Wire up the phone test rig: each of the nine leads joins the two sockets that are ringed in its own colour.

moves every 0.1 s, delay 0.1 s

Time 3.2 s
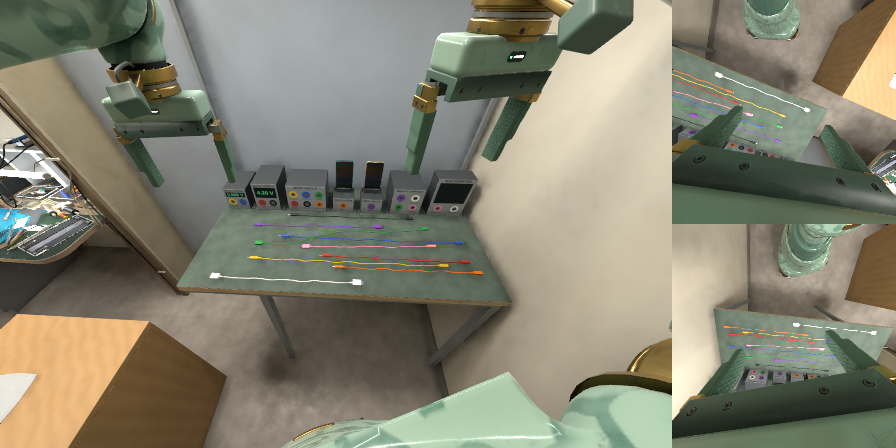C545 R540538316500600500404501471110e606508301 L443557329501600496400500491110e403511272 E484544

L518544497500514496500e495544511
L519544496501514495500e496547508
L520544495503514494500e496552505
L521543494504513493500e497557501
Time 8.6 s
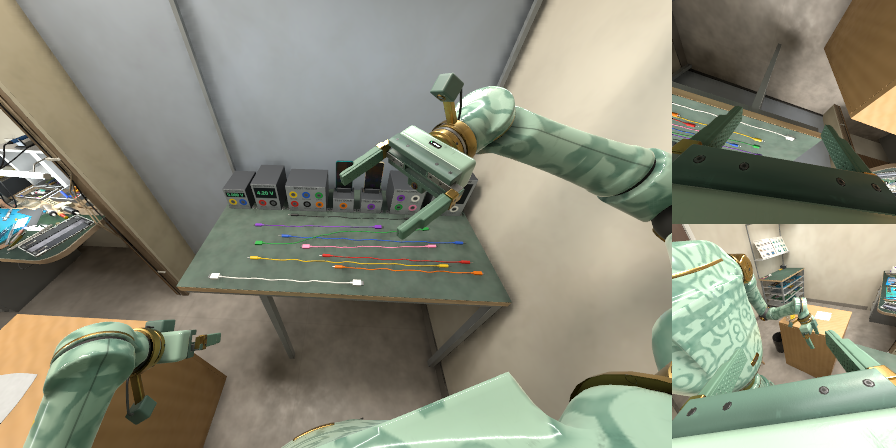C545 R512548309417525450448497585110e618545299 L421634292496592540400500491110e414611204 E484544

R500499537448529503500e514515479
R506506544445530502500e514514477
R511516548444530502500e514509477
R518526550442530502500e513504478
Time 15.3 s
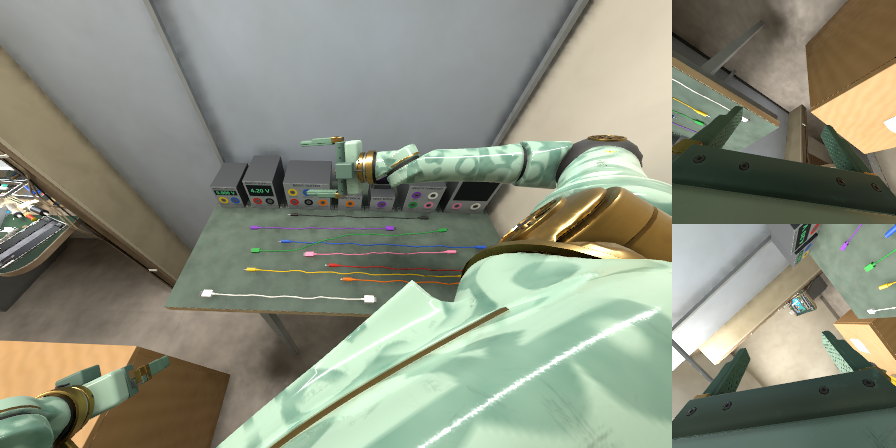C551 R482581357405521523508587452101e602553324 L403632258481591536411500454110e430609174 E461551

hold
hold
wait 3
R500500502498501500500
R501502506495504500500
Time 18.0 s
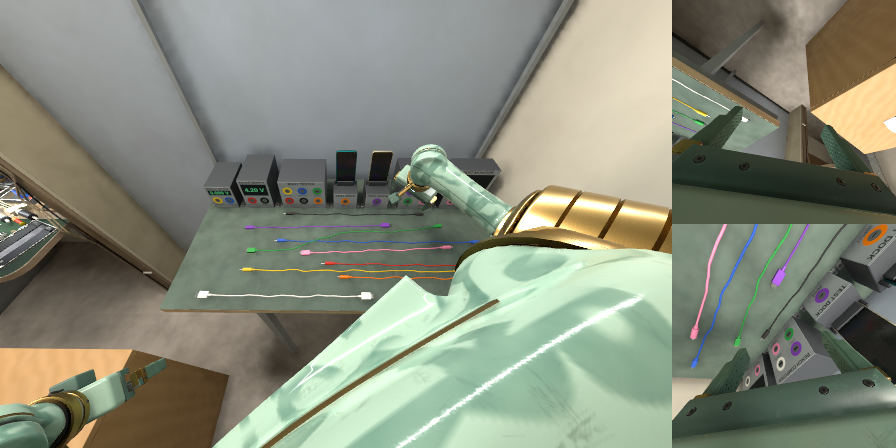C552 R566630377515591539431481570101e599588299 L402631257481592536412500453110e431609173 E460551

R554514463490536497500e501509480
R548511465492531495500e501507482
R541507468494527494500e500505484
R533505472495522495500
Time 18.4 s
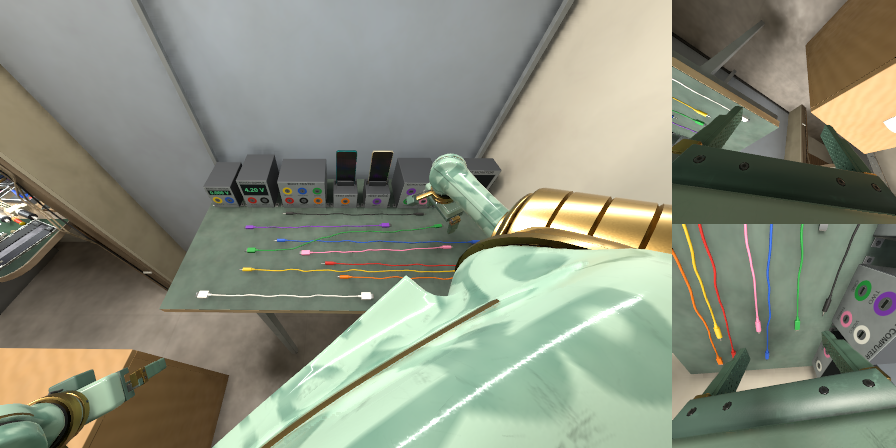C552 R588636362533593515473494596101e600592290 L402631257481591536412500453110e431609173 E460551

R526503478496517496500
R518502485497511497500
R510501491498506498500
hold
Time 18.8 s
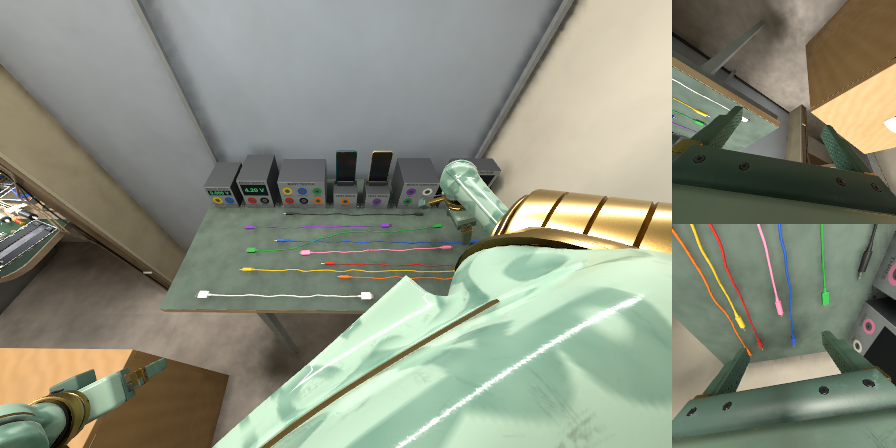C552 R597637353540592502495500600101e600593286 L402632257481591536412500453110e431609173 E460551

R501499499500500499500
hold
hold
R500509500500500500460
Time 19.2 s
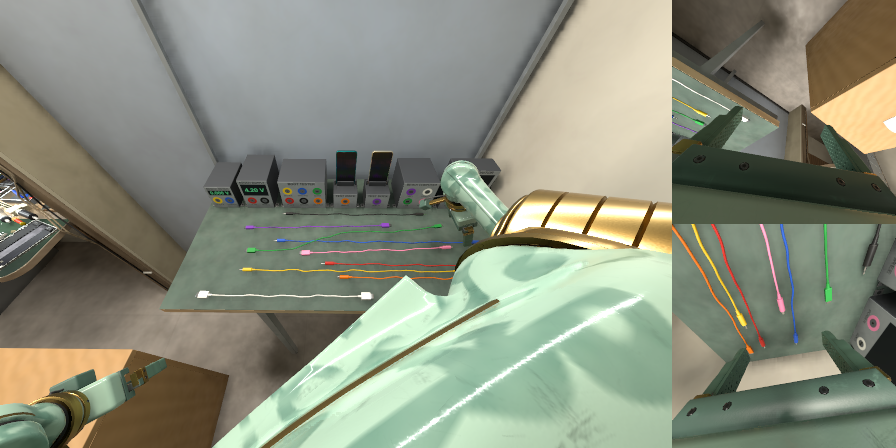C552 R598637353541591502496500600101e601593285 L402632257481591536412500453110e431609173 E460551

R499519500500500500460
R500529500500500500460
R500533500500500500460
R500532500501500500462
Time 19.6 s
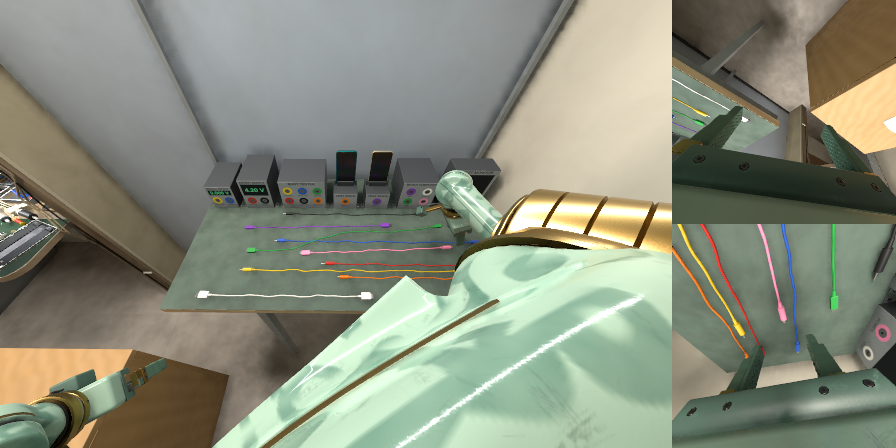C552 R598646353541591501496500600045e599594285 L402632257481591536412500453110e431609173 E460551

R499528500
R500518500
R500509500
hold
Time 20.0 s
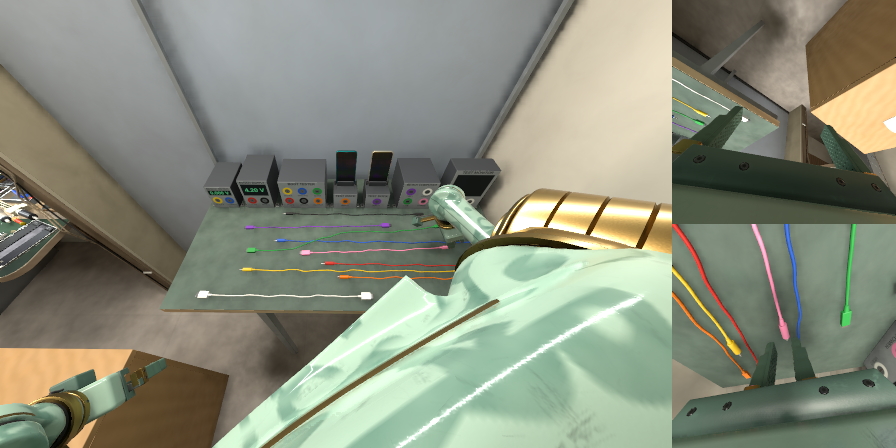C552 R598656353541591502496500600021e598596284 L402632257481591536412500453110e431609173 E460551

hold
hold
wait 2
R501510501500501500497
R502520501
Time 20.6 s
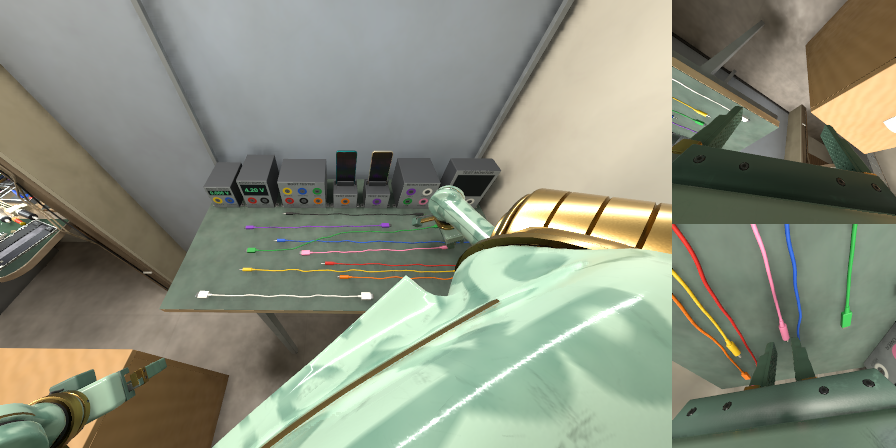C552 R598657353541591502496500600021e597596284 L402632257481591536412500453110e431609173 E460551

R502520501
R500514501
hold
R500502499
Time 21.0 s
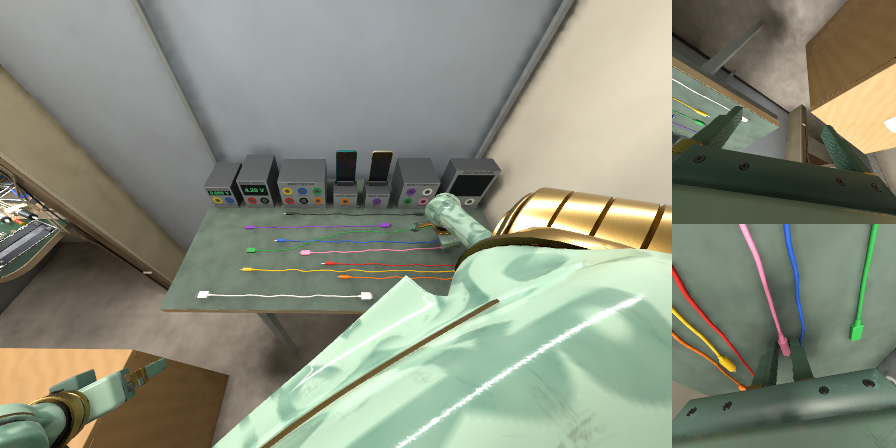C552 R598664353541591502496500600019e596597286 L402632257481591536412500453110e431609173 E460551

R500501499500500500496
hold
hold
hold
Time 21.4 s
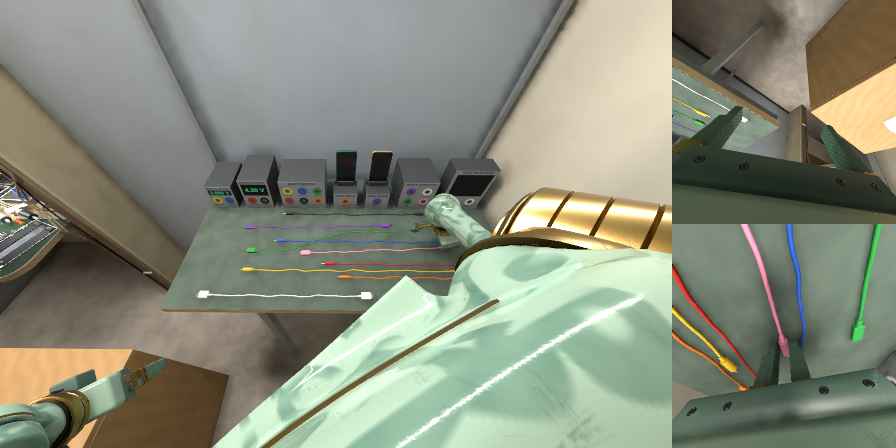C552 R598664353541591502497500600015e596597286 L402632257481591536412500453110e431609174 E460551

R500501501500500501486
hold
R500499500
R500489500500498500500e507495499
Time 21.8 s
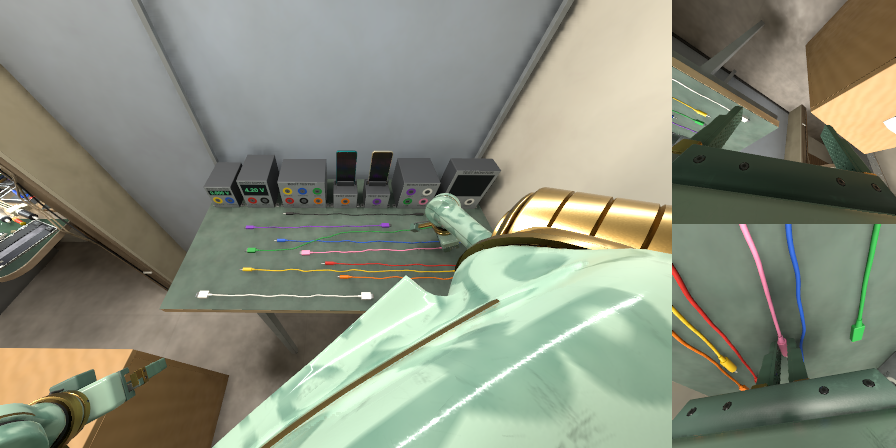C552 R598664353540591501497500600011e596597286 L402632257481591536412500453110e431609174 E460551

R500475501500495500500
R501460501500492500500
R501454501500489500500
R503459506500485499500
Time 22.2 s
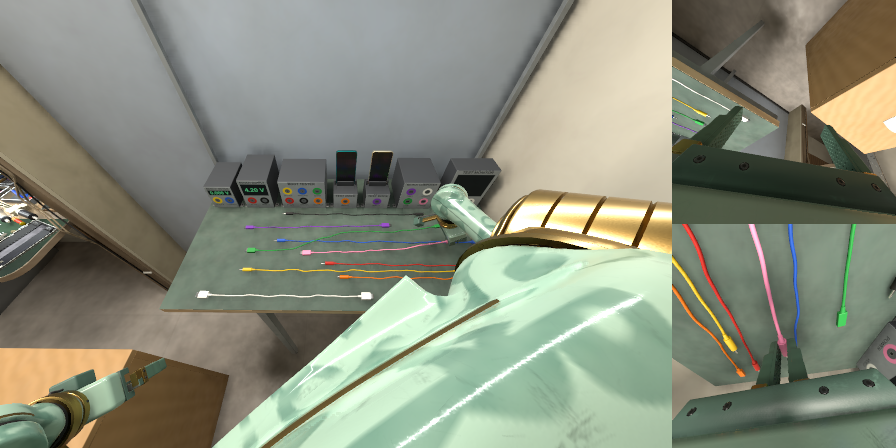C552 R598652354540592505488500599011e600594284 L402631257481591536412500453110e431609173 E460551

R505468511500482499500
R506477514499481500500
R507485514500481500500
R507490515500481500500
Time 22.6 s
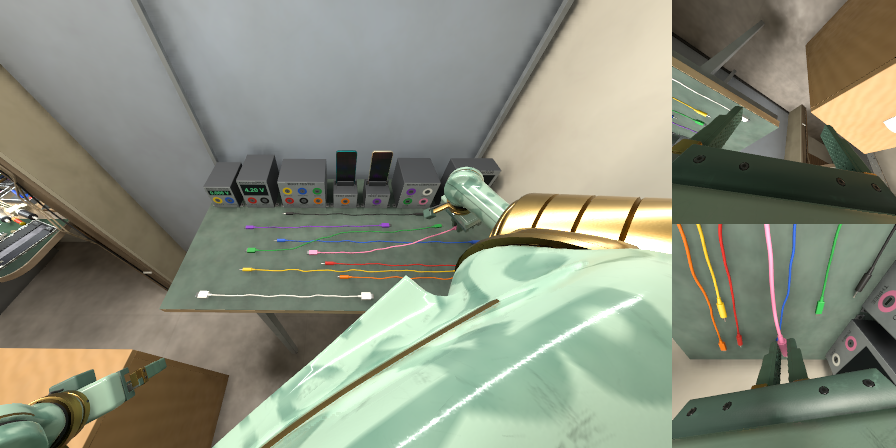C552 R600640358538591515463500593011e606588284 L402631257481591536412500453110e431609173 E460551

R507493516500480500500
R507495516500480500500
R507496516501481500500e509488501
R507498516501481500500
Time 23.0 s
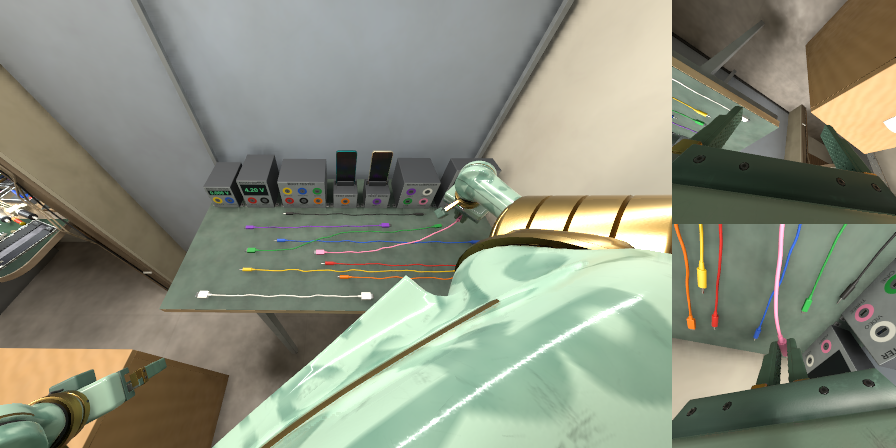C552 R603637365532592525438500579011e609584284 L402631257481591536412500453110e431609173 E460551

R507499516501481500500
R507499516500480500500
R507499516500480500500
R507500516501480500500
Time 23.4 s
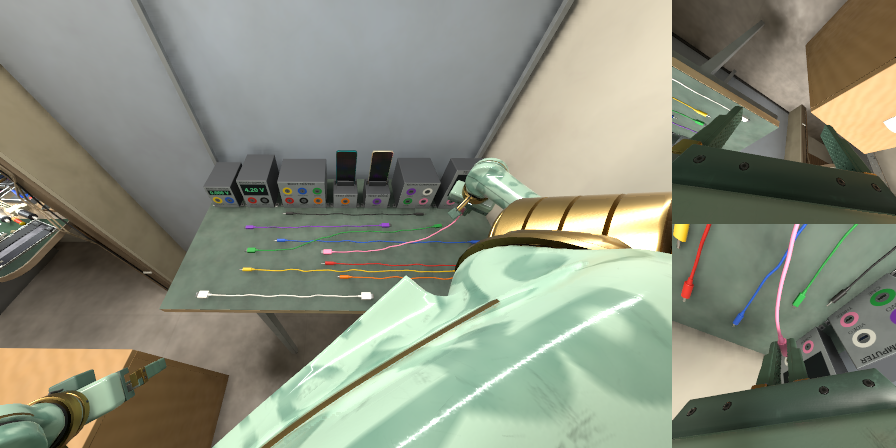C552 R606637372524592533419500558011e612579285 L402631257481591536412500453110e431609173 E460551

R507501516501481500500
R507503515500481500500
R506505516500480500500
R506509517501480500500
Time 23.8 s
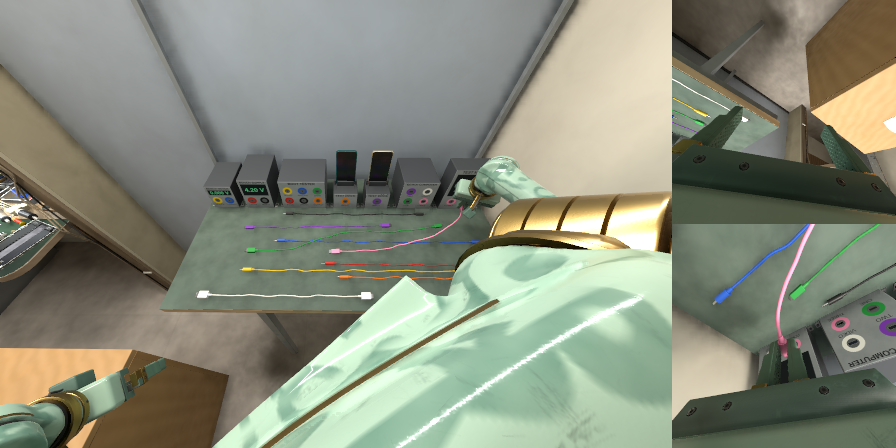C552 R609638378513592538406500533011e613577287 L402631257481591536412500453110e431609173 E460551

R506514516501481499500
R504523514501484499500
R502531513500487500500
R501533512500492500500
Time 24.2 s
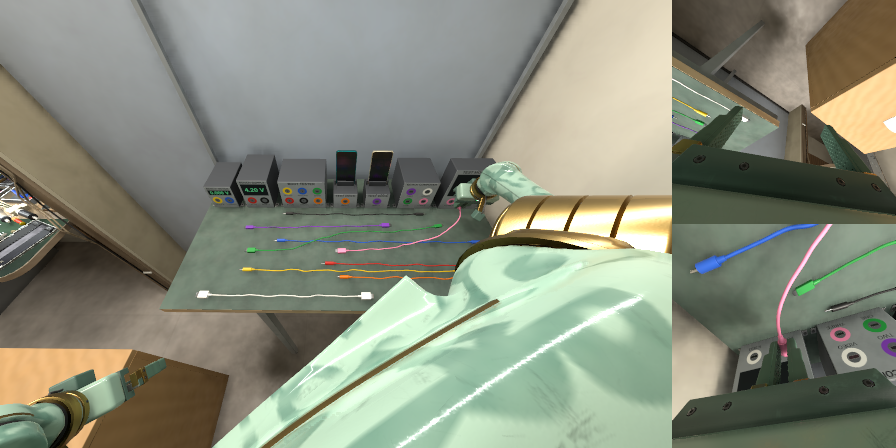C552 R611646385503591540400500509011e611577293 L402631257481591536412500453110e431609173 E460551

R501528511501495499500
R500516508501497499500
R500506505
R500500503
